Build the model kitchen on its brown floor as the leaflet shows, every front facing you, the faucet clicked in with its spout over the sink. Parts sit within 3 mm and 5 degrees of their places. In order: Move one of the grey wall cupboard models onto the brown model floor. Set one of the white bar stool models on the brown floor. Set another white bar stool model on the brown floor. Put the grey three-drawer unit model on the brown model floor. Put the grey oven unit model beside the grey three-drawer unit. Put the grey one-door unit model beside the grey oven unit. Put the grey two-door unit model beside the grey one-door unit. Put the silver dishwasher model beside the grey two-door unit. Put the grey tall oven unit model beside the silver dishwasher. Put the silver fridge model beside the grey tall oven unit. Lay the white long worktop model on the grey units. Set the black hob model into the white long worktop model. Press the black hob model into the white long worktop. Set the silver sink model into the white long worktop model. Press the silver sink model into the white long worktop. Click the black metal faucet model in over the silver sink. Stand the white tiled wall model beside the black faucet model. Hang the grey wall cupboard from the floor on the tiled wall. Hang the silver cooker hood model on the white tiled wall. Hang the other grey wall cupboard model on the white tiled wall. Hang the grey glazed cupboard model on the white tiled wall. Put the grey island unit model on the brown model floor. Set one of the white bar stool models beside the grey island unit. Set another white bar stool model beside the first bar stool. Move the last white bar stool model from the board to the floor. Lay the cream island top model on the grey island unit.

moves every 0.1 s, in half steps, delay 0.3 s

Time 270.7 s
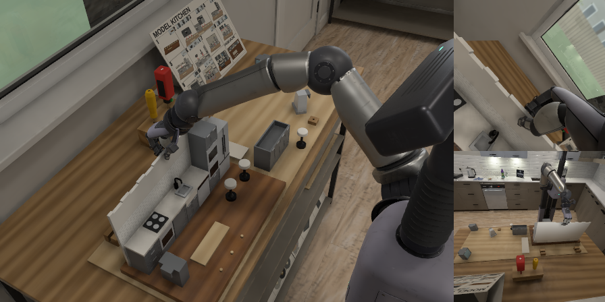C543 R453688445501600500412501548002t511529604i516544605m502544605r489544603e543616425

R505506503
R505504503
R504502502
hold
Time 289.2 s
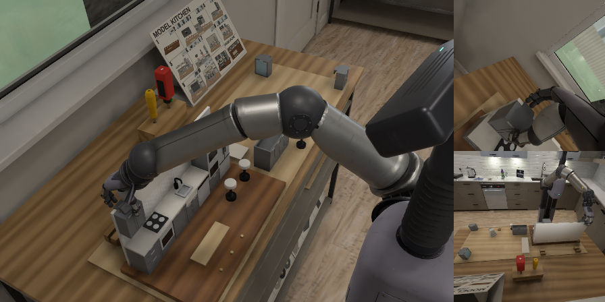C543 R436688406502600499413502549056t513505605i520573605m505573605r492534555e527618397

R502452499
R502466499
hold
hold
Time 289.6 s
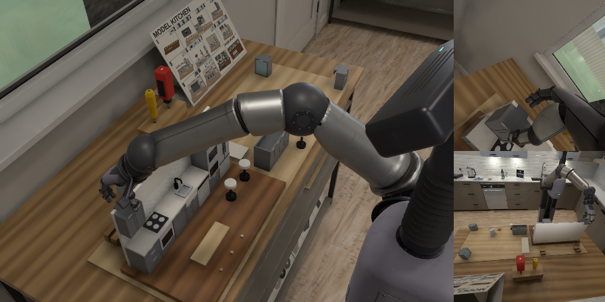C543 R436683406502600500413502549056t513505605i520573605m505573605r492534555e528617398

hold
B500499500
B500493500
B500482500
R504498502 B500468500
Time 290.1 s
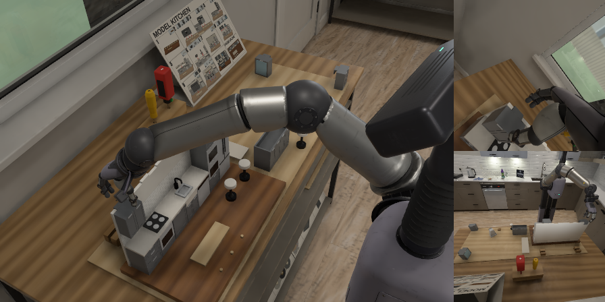C543 R436680406502600499413502549056t513505605i520573605m505573605r492534555e529615398

B500455500
B501445501
B501438501
B501435500
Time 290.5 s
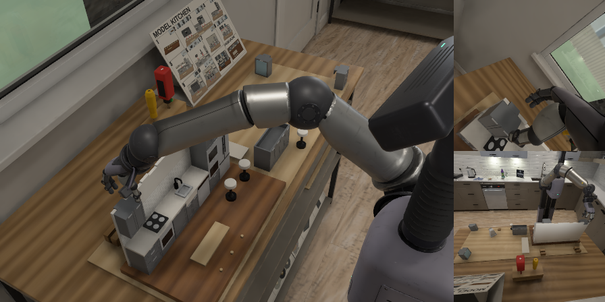C543 R438680410503600500413502549056t513505605i520573605m505573605r492534555e532615404

B500435500
B500438500
B500444501
B500453500
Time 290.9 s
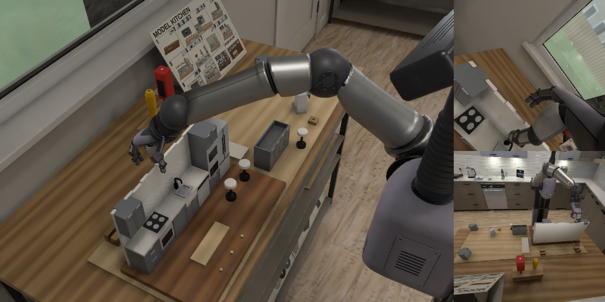C543 R451680433502600499413502549056t513505605i520573605m505573605r492534555e543615425

B500465500
B500478500
B501491500
hold
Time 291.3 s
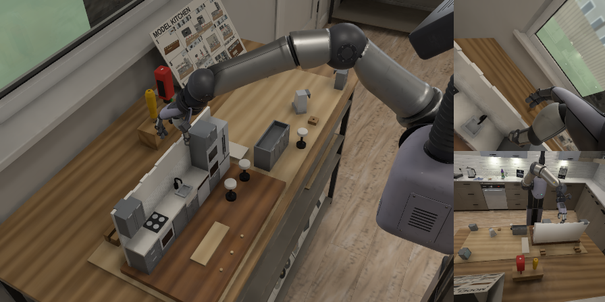C543 R463680456502600499413502549056t513505605i520573605m505573605r492534555e556615449

hold
hold
hold
hold
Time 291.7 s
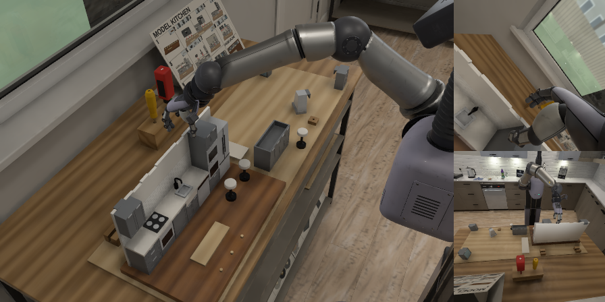C543 R465680459502600499413502549056t513505605i520573605m505573605r492534555e557616451

hold
hold
R512496514500510500500t500498500i500502500m500502500
R525494536500522500500
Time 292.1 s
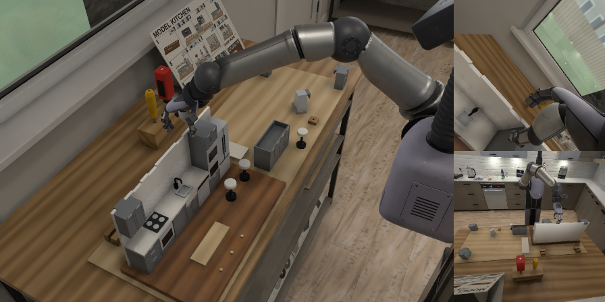C543 R464680459502600499413502549056t513505605i520573605m505573605r492534555e557615451

R544494567500540500500m500502500
R561496590500556500500
R574498608501568502500
R581500617503574500500
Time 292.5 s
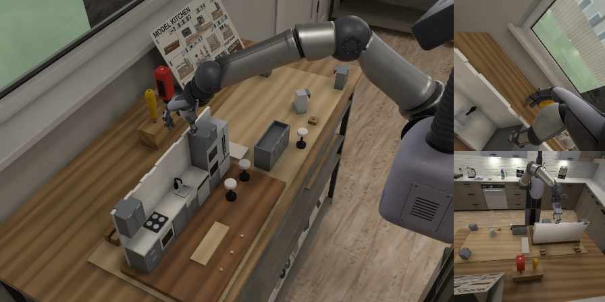C543 R466679461502600499416502553058t513504605i520574605m505574605r492534555e558614451

R585506619502576499500e514486504
R588514619502576499500e508496512
R590528618500576500500
R592544614502576499500
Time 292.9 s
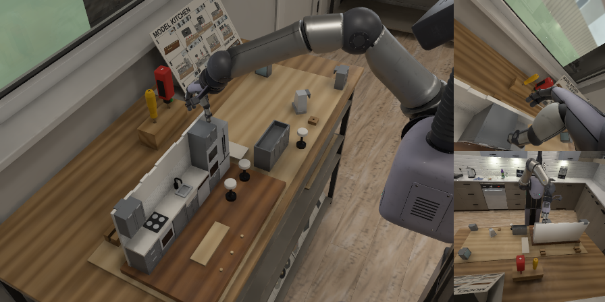C543 R477679479501600499441502580059t513503605i520575605m505575605r492534555e562610450

R593552610502576499500
R596556607502576499500
R601554606503576500500
R605556602502578499500e487534550
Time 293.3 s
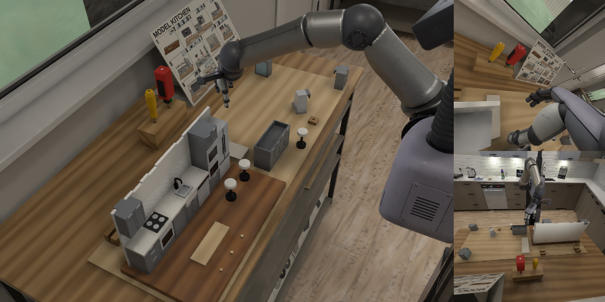C543 R493683500500600498483502598059t513503605i520575605m505575605r492534555e562610452

R610556598502578499500e491538557
R610556595502576499500e495544565
R613556593503576497500e499548567
R616556590503576497500
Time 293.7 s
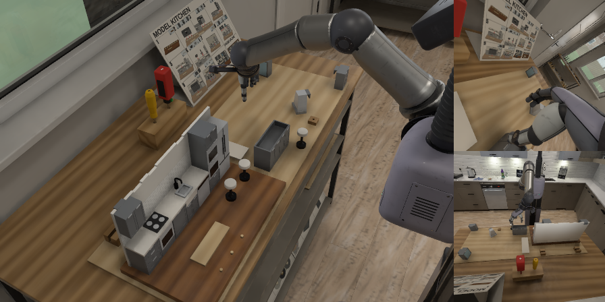C543 R510693519499600498529502596059t513503605i520575605m505575605r492534555e560615458

R619556588502576499500
R619554585502574499500
R616552580502572499500
R608548574502566499500
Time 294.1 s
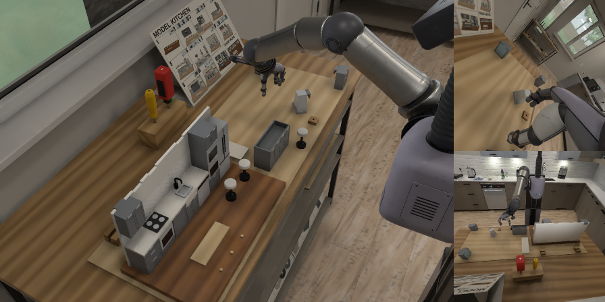C543 R529704536500600499569501572059t513503605i520575605m505575605r492534555e559623470

R589538558502554499500
R566528541502540499500
R537514521502522499500
R516504507
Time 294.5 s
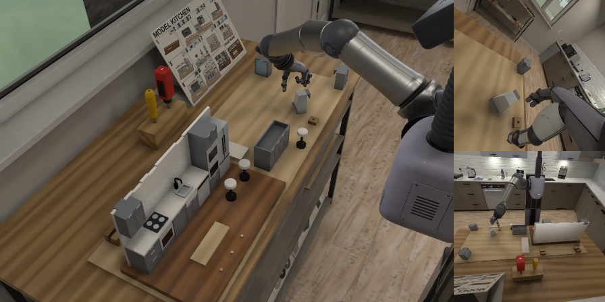C543 R549713551500600499593500536059t513503605i520575605m505575605r492534555e563635484

hold
hold
hold
hold
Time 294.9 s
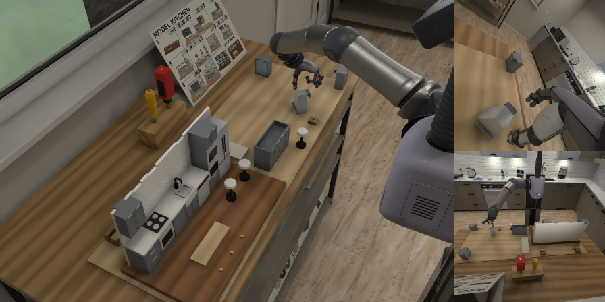C543 R558717556500600500598500519059t513503605i520575605m505575605r492534555e566642490

hold
R497498497
hold
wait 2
R500496497
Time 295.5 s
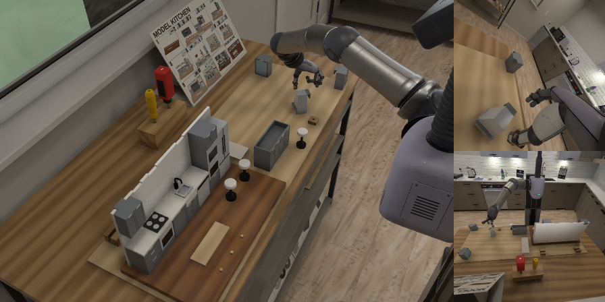C543 R558717556500600500598500519059t513503605i520575605m505575605r492534555e566642490

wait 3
R500506506500502500500
R498516513501504502500
R499526517501506502500
R497528515
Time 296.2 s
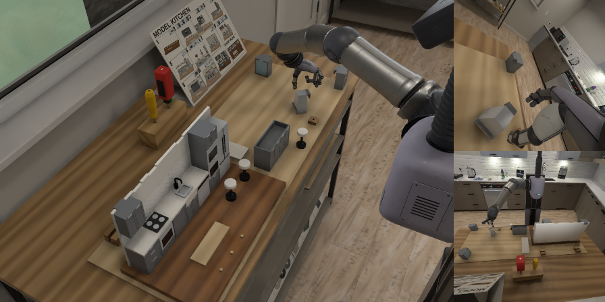C543 R558717556500600500598500519059t513503605i520575605m505575605r492534555e566642490

R501530510
R498532504
R500532500
R502530499
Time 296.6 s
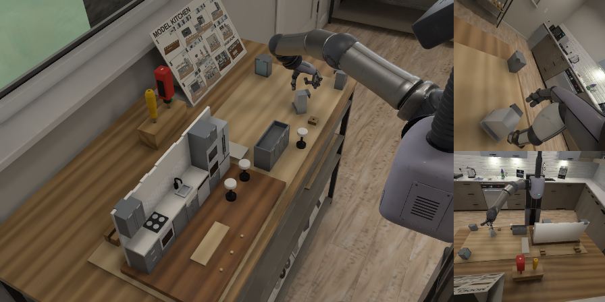C543 R557721559500600500599500516059t513503605i520575605m505575605r492534555e567648492

R503520497
hold
R500500497
Rt500503500i500496500m500496500
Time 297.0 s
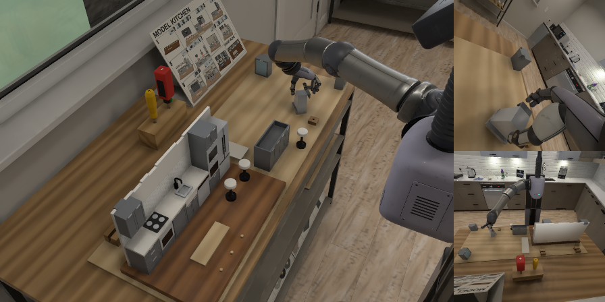C543 R557727560500600500599500516059t513503605i520575605m505575605r492534555e567655494

Rt500504500i500495500m500495500
R500498497t500504500m500495500
Rt500504500i500495500m500495500
Rt500504500i500495500m500495500
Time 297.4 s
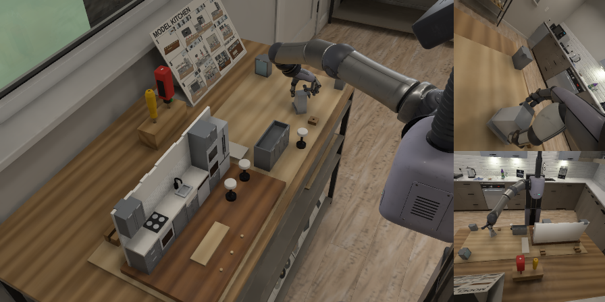C543 R557728560500600500599500516058t513504605i520574605m505575605r492534555e567656494

R500498497t500504500i500495500m500495500
Rt500504500i500495500m500495500
Rt500504500i500495500m500495500
Rt500502500i500499500m500499500
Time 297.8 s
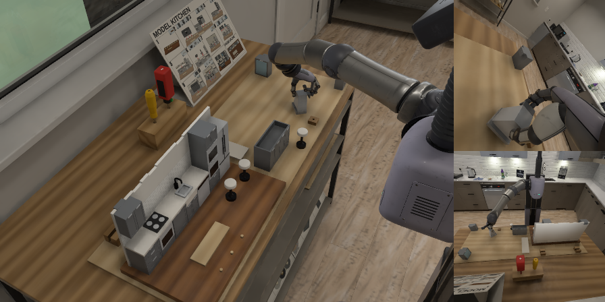C543 R557728560500600500599500516047t513508605i520568605m505568605r492534555e567656494

Rt500508499i499497499m500497499r500500499
Rt500514498i499495499m500495498r500500497
Rt501515498i499493499m500493498
Rt501515498i499492499m500492498
